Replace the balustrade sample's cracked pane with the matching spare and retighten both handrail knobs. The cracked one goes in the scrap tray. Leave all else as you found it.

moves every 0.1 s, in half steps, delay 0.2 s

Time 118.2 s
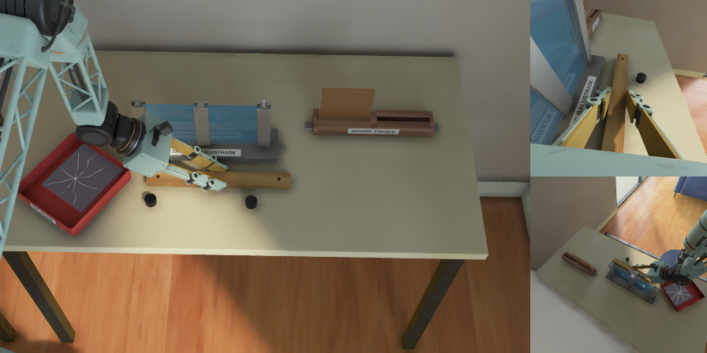C559 R472895493576565499498500400037e403724475

hold
R502476501
R502448501
R497420501
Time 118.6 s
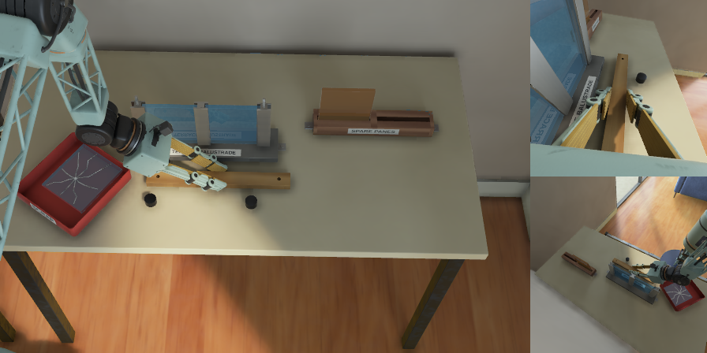C559 R472895493576565498498500400036e403724475

R498406504
R498400504
R498398506
R497400507
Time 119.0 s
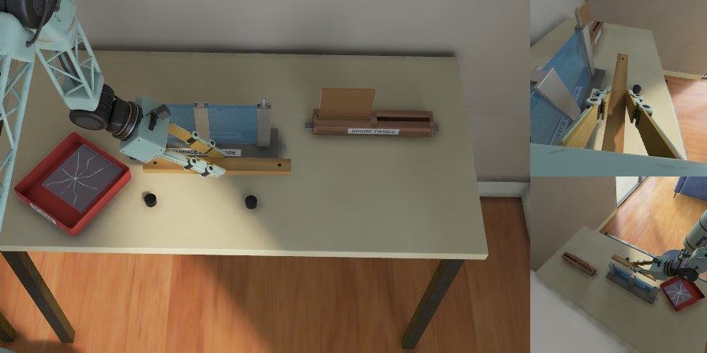C559 R472877494576565499499500400036e401710467

R499400508
R498400510
R495402517
R488412534
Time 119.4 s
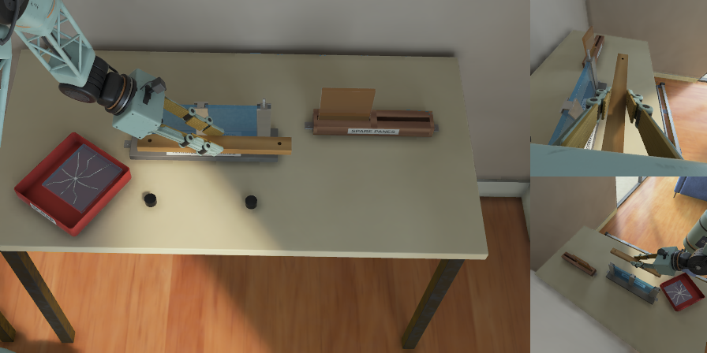C559 R471855495575566499499500400036e396693453

R482426553
R475454574
R470482585
R473504580
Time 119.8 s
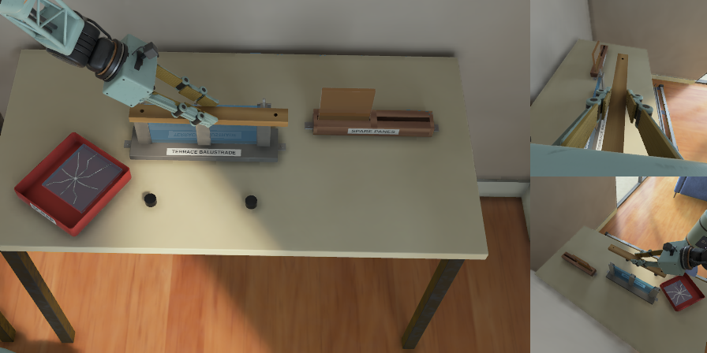C559 R468837504575566498498499400036e391682443

R478514562
R489524537
R496530516
R501520503
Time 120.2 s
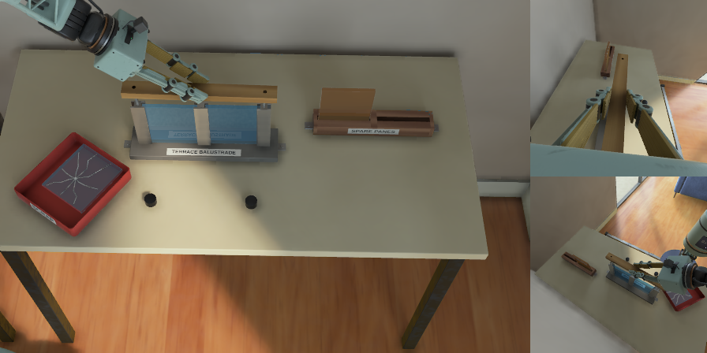C559 R462838519576565497497499400036e386688451

R500506500
hold
hold
R500504500
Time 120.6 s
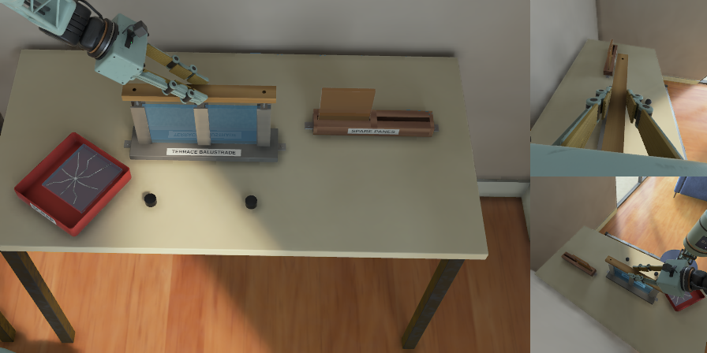C559 R462842520576565499498500400036e386691454

R500510500
R500512500
R501510498
hold
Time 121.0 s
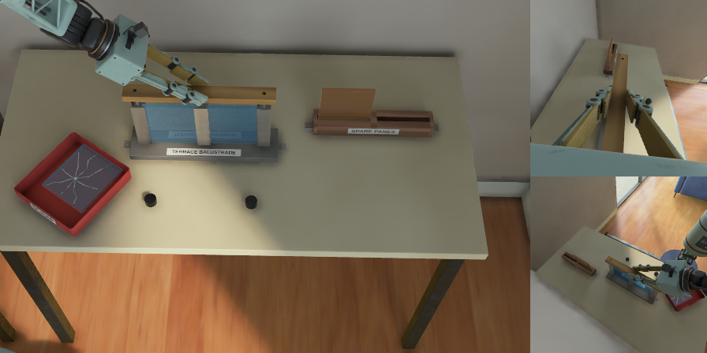C559 R462843520576565498498500400036e386692454

R500502500
hold
hold
R500512500
R500524500
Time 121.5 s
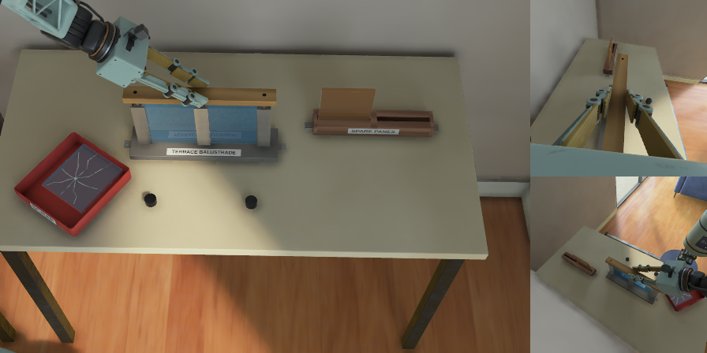C559 R462845520576565498498500400036e387693455

R500530500
R498526499
R498516499500498500500
hold
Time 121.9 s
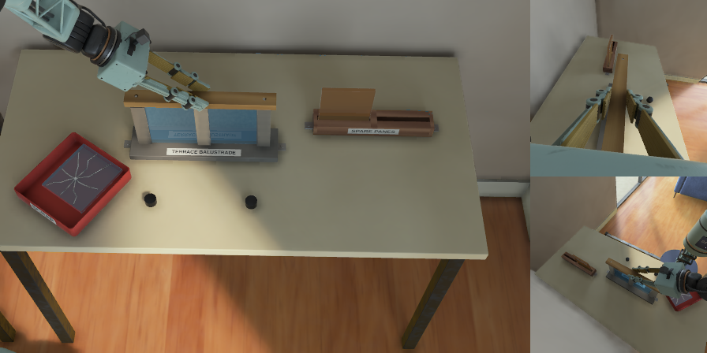C559 R462849520576565498498499400036e387695458

R500500500
hold
hold
hold
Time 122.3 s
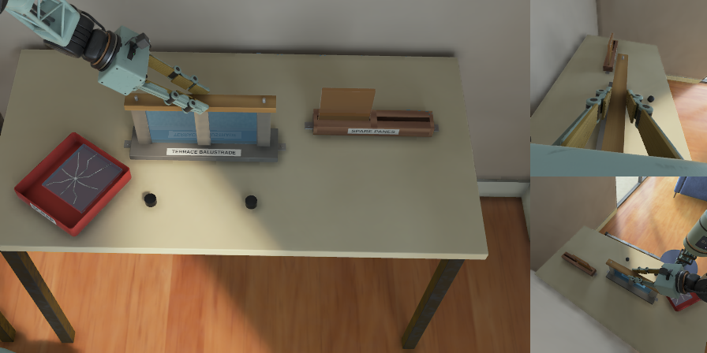C559 R462851520576565499499500400036e387697459

R500502500500500500517
hold
hold
R500500500
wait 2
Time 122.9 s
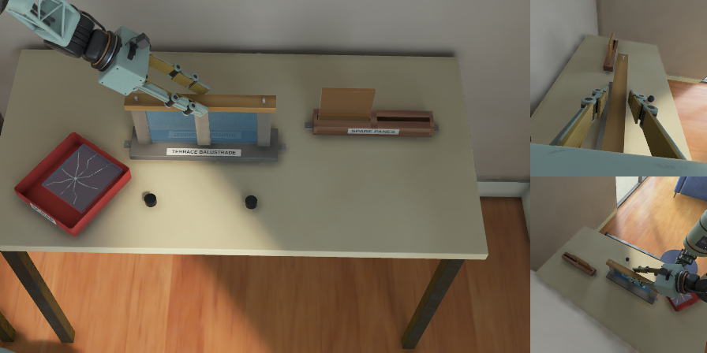C559 R462851520576565499499500400053e387697459

hold
hold
R500474500500500500503
R497446497499500502500
R484430476498498510500
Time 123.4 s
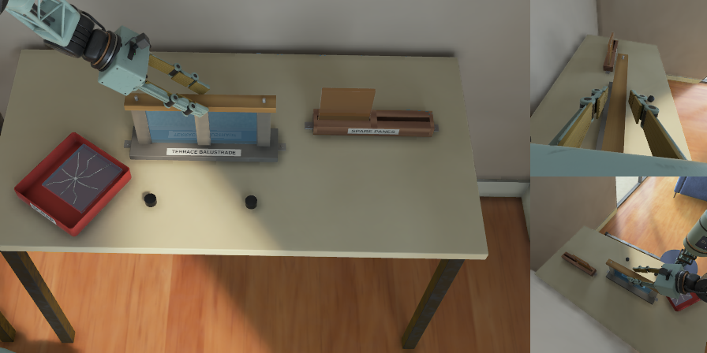C559 R462851520576565499499499400054e387697459

R469436454495494517500
R450462429491490527500
R437496412487486536500
R438532411486484542500
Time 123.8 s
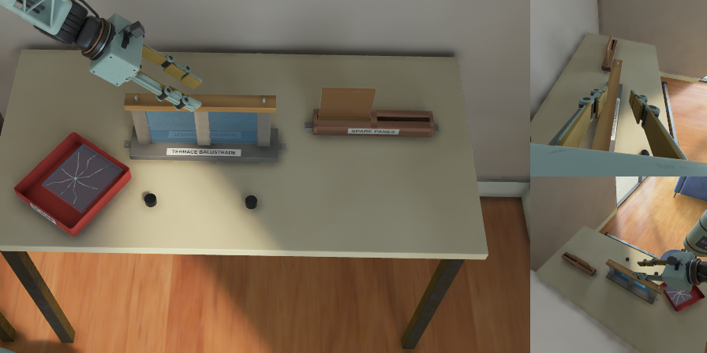C559 R457837513571571500503497400057e386685447

R443560419486484544500
R451584431487484545500
R457596443490484544500
R467598451491484542500
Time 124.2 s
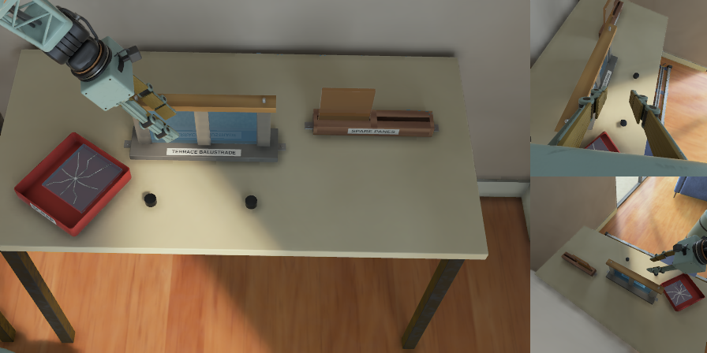C559 R444846495549587501518491402057e388673432

R472596460492484538500
R476588464496486535500
R477578468497488532500
R479570472499488528500
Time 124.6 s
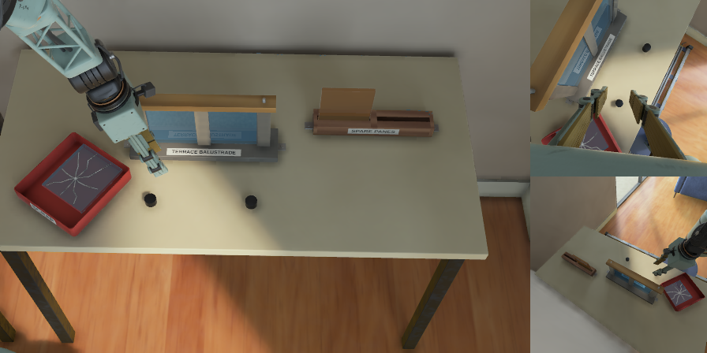C559 R437866485524597500532492406057e398677435

R482562475499490523500
R486554477500492522500
R488546482501492518500
R494526489
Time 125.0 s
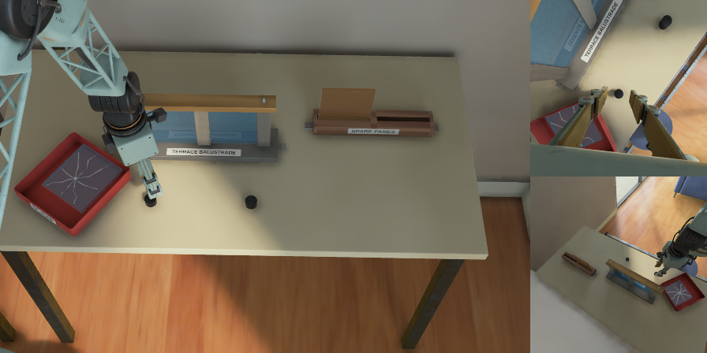C559 R433880480507600500541497409057e409685440

R497508497500498504500
hold
hold
R498516499
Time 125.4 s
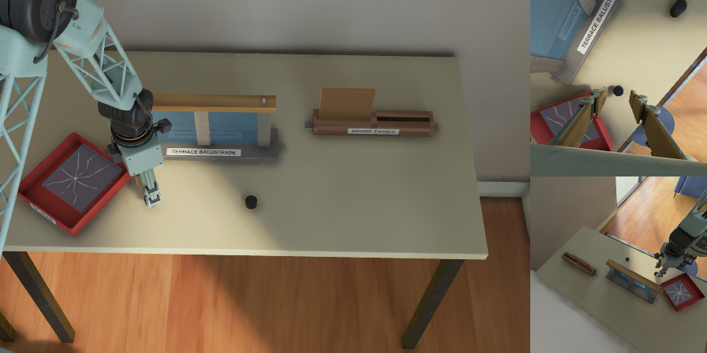C559 R432885478500600500544500410057e415689442

R498530499
R500538500
R500532500
R500530500
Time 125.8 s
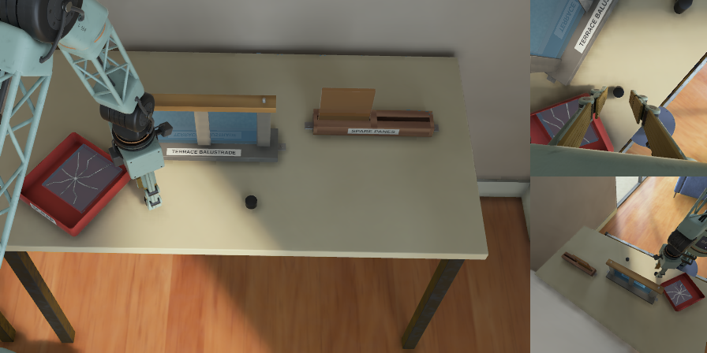C559 R432889478500600500544500410057e416691445

R502528501
R500516500
hold
hold
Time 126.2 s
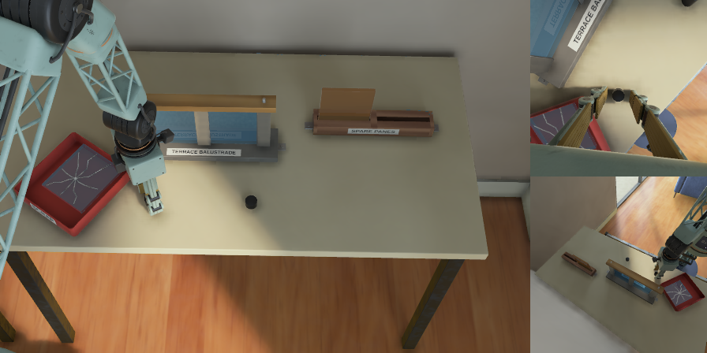C559 R432896478500600500544500410057e418697449

R500500500500500500465
hold
hold
hold
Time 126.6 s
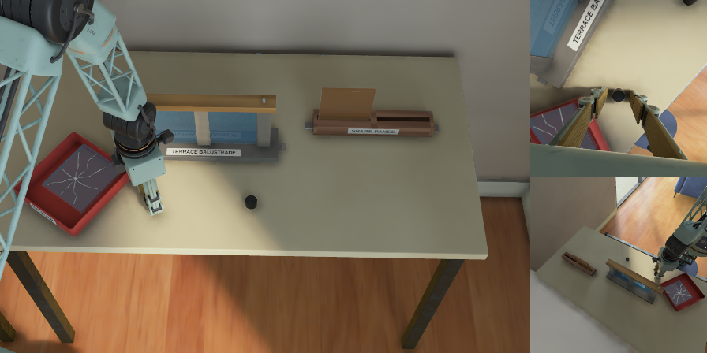C559 R432896478500600500544500410057e419697450

hold
hold
hold
hold
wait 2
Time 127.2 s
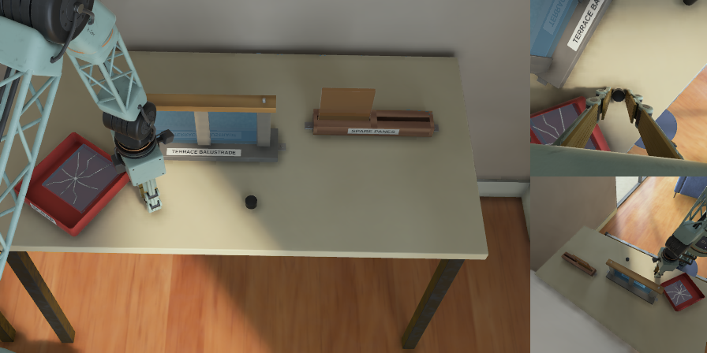C559 R432896478500600500544500410030e419697450

hold
R500500500500500500490
hold
hold
